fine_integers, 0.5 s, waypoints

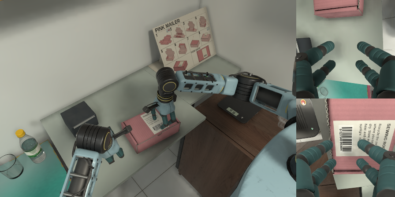R 486 -65 954, 3 2 -100, 99 -12 3, 38, tips 18 -28 131, 19 27 132, -19 27 132, -19 -25 131. L 487 171 999, 32 -31 -90, -92 13 -37, 35, tips 18 26 131, 19 -26 131, -19 -26 131, -19 26 132. Base. Camera 107 313 1639, 54 -43 -72, -63 -77 -1
48598,-6455,95404,23505,20744,579,3807,1816,-2757,13109,1857,2671,13186,-1857,2713,13184,-1857,-2485,13136,48716,17071,99899,-19155,23181,-6975,3514,1844,2573,13086,1857,-2561,13116,-1857,-2571,13091,-1857,2602,13160,0,0,0

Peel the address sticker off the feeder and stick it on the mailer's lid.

46469,-19670,99860,21809,21444,5490,5042,1844,-3283,13091,1857,3371,13086,-1857,3299,13099,-1857,-3284,13136,48515,16925,100007,-19055,23153,-7009,3524,1845,2514,13091,1857,-2553,13072,-1857,-2501,13126,-1857,2586,13157,-5,0,-1
